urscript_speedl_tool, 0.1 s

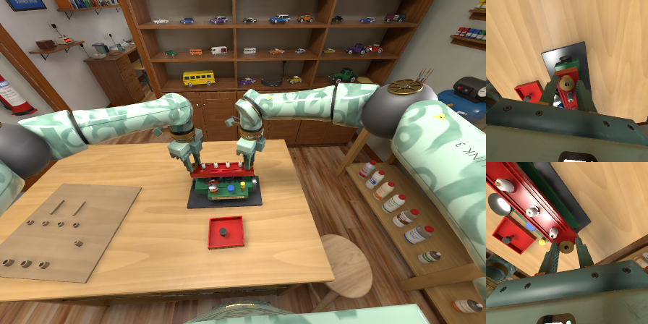R 23 420 405, 0 100 -1, 42 1 91, 32. L -175 420 394, 0 100 -1, 41 1 91, 34. Base. Camera 592, 0 72 70, 100 0 0

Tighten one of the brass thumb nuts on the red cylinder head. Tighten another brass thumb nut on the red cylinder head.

speedl(in_tool([0.000, 0.000, 0.000, -0.03, 0.01, -0.13]), a=5) # right
rq_move(252) # right
speedl(in_tool([0.000, 0.000, 0.000, 0.02, 0.00, -0.13]), a=5) # left
rq_move(246) # left
set_base([0.000, 0.000, 0.00])
